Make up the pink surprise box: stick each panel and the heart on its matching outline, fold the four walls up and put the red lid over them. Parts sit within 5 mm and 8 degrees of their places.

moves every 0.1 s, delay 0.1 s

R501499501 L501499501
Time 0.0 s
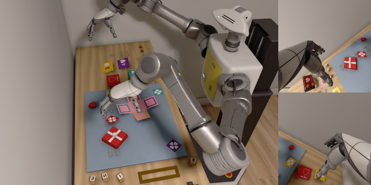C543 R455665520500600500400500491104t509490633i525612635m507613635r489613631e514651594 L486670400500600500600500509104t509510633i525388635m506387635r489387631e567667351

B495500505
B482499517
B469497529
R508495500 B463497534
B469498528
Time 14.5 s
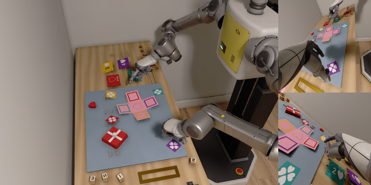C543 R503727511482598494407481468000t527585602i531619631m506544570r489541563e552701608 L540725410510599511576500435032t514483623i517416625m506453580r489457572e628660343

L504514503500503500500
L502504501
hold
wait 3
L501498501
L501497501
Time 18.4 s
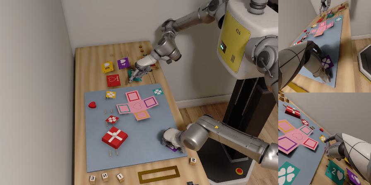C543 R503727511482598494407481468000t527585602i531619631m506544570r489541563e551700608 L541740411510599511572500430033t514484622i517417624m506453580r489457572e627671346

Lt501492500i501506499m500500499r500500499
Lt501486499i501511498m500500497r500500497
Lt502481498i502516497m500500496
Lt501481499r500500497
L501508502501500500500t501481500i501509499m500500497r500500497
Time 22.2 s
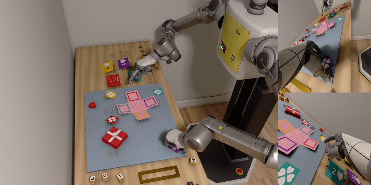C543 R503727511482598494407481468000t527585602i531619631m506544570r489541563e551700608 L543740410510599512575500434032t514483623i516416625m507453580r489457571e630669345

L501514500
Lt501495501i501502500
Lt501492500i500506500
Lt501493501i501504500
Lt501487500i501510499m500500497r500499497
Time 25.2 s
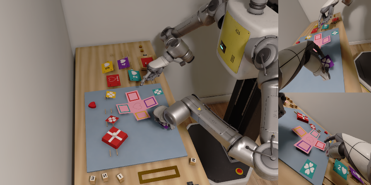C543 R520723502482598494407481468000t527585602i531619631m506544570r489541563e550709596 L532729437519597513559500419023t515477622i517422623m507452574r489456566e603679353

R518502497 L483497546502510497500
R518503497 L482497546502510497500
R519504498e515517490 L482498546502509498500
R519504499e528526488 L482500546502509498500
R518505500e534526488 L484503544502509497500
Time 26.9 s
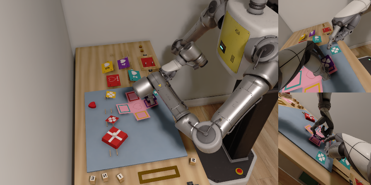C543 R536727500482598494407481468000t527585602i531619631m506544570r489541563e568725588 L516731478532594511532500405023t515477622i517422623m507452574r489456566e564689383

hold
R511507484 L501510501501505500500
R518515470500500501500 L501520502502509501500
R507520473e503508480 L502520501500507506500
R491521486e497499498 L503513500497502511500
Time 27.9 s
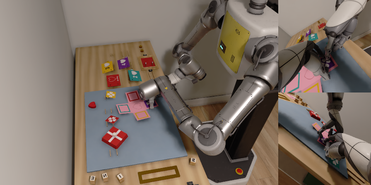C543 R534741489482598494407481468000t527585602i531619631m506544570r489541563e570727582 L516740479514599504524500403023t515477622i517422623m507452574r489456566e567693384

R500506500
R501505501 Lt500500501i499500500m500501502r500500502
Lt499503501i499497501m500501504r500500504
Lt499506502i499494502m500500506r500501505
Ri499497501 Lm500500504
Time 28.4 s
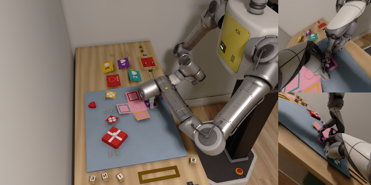C543 R534743489480598493407479469000t527585602i531621630m506544570r489541563e571728583 L516740479513599503524500403023t515477622i517422624m507453577r489456569e567693384

Lt499507501i500493501
Lt499508501i500494501
Ri499496502 Lt499507501
Lt498508501
Ri499495502
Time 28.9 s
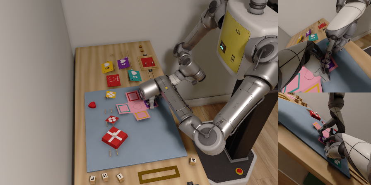C543 R534743489480598493407479469000t527585602i531620630m506544570r489541563e571728583 L516740479513599504524500403032t514483623i517415625m507453580r489457571e567693384

R500502500502500497500
R499499500503500493500 L501500499i499499500
R499496500504500489500i499495502 L501499499
R500498500504500491500i500495502 Lt500502501i500501500
L500499500i500502500
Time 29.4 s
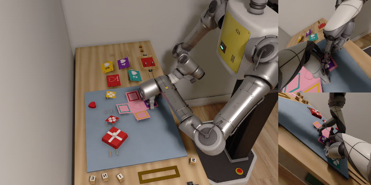C543 R534741489489599496406488468000t527585602i531620631m506544570r489541563e569727581 L516740479514599503524500403036t514486624i516413625m507453580r489457571e567693384

R501502501i500494502 Lt500500501
Lt500499500
hold
L501496500t500498500
R501502501 L501491500t500498500
R504496502501500500500i500494503 L501486500t500498500
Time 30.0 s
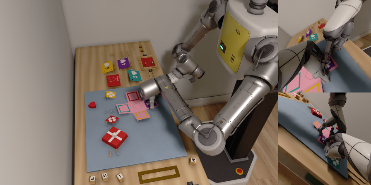C543 R534741489490599496406489468000t527585602i531619631m506544570r489541563e568727580 L516739478514599504524500403034t514485624i516415625m507453580r489457571e567693384

R508488503500500502500e497499499 L500486500t500498499
R517480505498500505500e501500500 L501491500
R521476509498500506500i500503499e505501502 L502496501
R506481516499500504500i500505498e500496512
R483487523e491488524 L502498499
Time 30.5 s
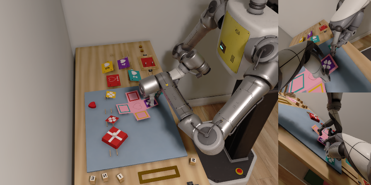C543 R539732493482598494407481468000t527585602i531616632m506544570r489541563e569727582 L516734479514599504524500403032t514483623i516415625m507453580r489457571e566691383

R468489528e487482532 L508494490
R462488530i500501499e486477535 L518488483
R462487530i500501499e486475535 L530485491
R462486529i500501499e486473534 L535486506500499499500
R460484529e487472531 L528494525
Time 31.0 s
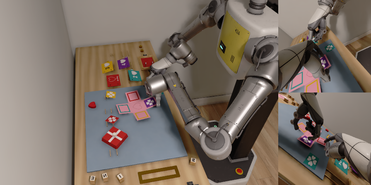C543 R521727507483598494407482468000t527585602i531619631m506544570r489541563e564718597 L525729475513599504524501403032t514483623i516415625m507453580r489457571e571689377

R459484528e488472528 L517501539500499499500
R458485526e489472525 L506507546500499499500
R458483524e489472522 L498509545
R458481523e489473518 L493509537
R459481522e488474515 L492507526501499500500
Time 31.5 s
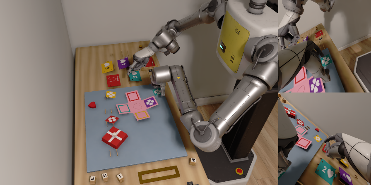C543 R496717522483598494407482468000t527585602i531619631m506544570r489541563e556700613 L529732497515599504526500403032t514483623i516415625m507453580r489457571e564697393

R458480519e486475511 L495503513
R458478515e484477506
R460475507e480480497
R467475496e476484489
R492483479e479497481
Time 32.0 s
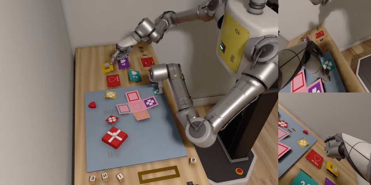C543 R476707528483598494407482468000t527585602i531619631m506544570r489541563e548689616 L528733501515599505527500404032t514483623i516415625m507453580r489457571e562698396

R517493466e484509475
R526499467e490513477
R523501476
R514501488
hold
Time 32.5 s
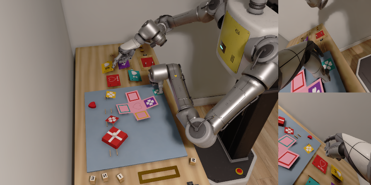C543 R483705515482598494407481468000t527585602i531619631m506544570r489541563e541692605 L528733500515599505527501404032t514483623i516415625m507453580r489457571e562698396

hold
hold
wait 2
R502499498
hold
hold
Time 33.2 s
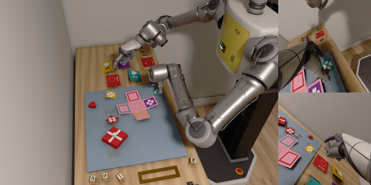C543 R483705514482598494407481468000t527585602i531619631m506544570r489541563e541692604 L528733501515599505527500404032t514483623i516415625m507453580r489457571e563698396

R501499499
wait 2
L500512500
L499522501
L500520501499500501500
L501512500
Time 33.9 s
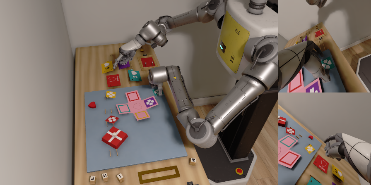C543 R483705514482598494407481468000t527585602i531619631m506544570r489541563e541692604 L527739501515599504527500404032t514483623i516415625m507453580r489457571e564701397

L501510500
L501513499
L501514499t500499501i500500501
Lt500497501i500503500
Lt501493501i501506500
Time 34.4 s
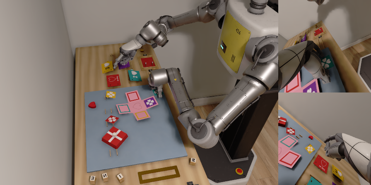C543 R483705514482598494407481468000t527585602i531619631m506544570r489541563e541692604 L527741501513599505527501404033t514484621i516416623m507453580r489457571e565702397

Lt501492501
Lt501493501i501504500
Lt501488500i501510499m500500497r500499498
L502512498t501482499i502516497r500500497
Lt501481499i502517497m500500496r500500497
Lt501481499m500500497r500500497
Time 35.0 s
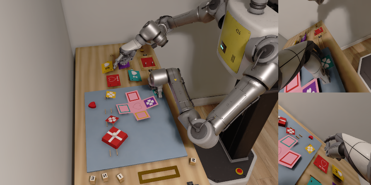C543 R483705514482598494407481468000t527585602i531619631m506544570r489541563e541692604 L527741501514599504527500404027t515482620i518425621m507453577r489456569e565702397

L501510501501501499500t501482499i501509498m500500497r500500497
Lt501482499m500500497r500500497
Lt501482500m500500497r500499497
Lt501484500i501507499m500500497r500499497
Lt501487501i501505500m500500497r500499497
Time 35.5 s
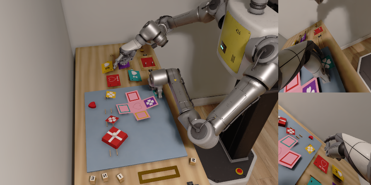C543 R483705514482598494407481468000t527585602i531619631m506544570r489541563e541692604 L527741500514599504527500404026t515482620i518425621m507453573r489456565e565702397

L501509501t501489501i500503500m500500497r500499497
L501505501t501491501i500501501m500499497
L501500501t501492501i500500501r500499499
L501498502
L502496502t501493501m500500501r500500501
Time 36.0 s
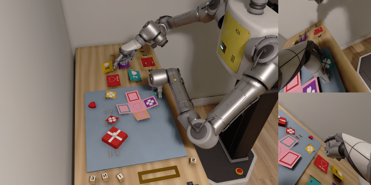C543 R483705514482598494407481468000t527585602i531619631m506544570r489541563e541692604 L527741500514599504527500404025t515480621i518424622m507452568r489454561e564701397

L502492501t500495500i500501500m500500502r500500502
L501488498t500497500i500501500m500500503r500501503
L498480492m500500504r500501503
L492474484500500501500i500502500
L483473477499499503500m500501503r500500502
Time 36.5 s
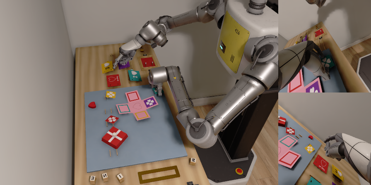C543 R483705514482598494407481468000t527585602i531619631m506544570r489541563e541692604 L527736500515599504527500404024t515477622i517422623m507452571r489455564e563699395

L474476472499499504500
L469481470499499505500
L466486470498499505500
L464490470498499505500
L463494471498498505500
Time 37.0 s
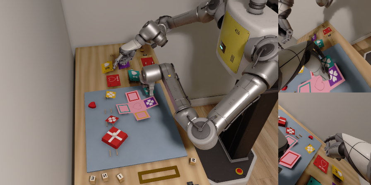C543 R483705514482598494407481468000t527585602i531619631m506544570r489541563e541692604 L512724485507600502528500404023t515477622i517422623m507453574r489455566e561688387

L462498472498498506500
R502500499 L462501473498499506500
R508506497 L462506475498499506500
R515512494 L463512478498498506500
R522517484 L472517487
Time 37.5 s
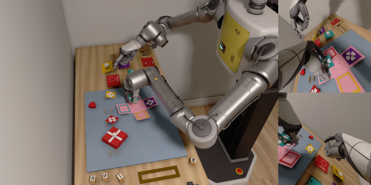C543 R484706514482598494407481468000t527585602i531619631m506544570r489541563e541693604 L491724470498600499530500405023t515477622i517422623m507453574r489455566e559682384

R526519474 L483518495499499503500
R528519469 L493512500
R528518468
R528518467e501520470
R527518467e501518470
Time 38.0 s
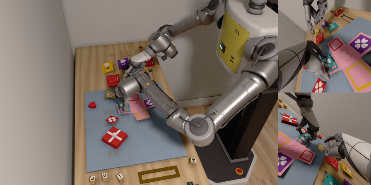C543 R498717499482598494407481468000t527585602i531619631m506544570r489541563e544706590 L481731467493600498532500405023t515477622i517422623m507453574r489455566e558684387

R526518467500500500500e503517469
R524518468e505517469
R520516472e505513474 L501500500
R514512479e503509481
R507506489
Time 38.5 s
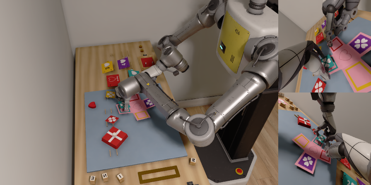C543 R510726483482598495407481469000t527585602i531619631m506544570r489541563e546714575 L482731467493600498532500405023t515477622i517422623m507453574r489455566e558684387

hold
hold
hold
hold
hold
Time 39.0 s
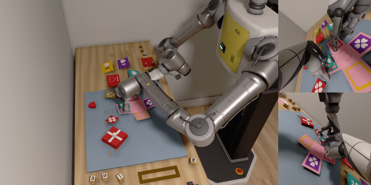C543 R511727481482598494407481468000t527585602i531619631m506544570r489541563e546715574 L482731467493600498532500405023t515477622i517422623m507453574r489455566e558684387

R501500501
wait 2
R500499501
hold
R499500500 L501501500
R492506497 L500509501500502500500
R483513494 L499518501500504499500
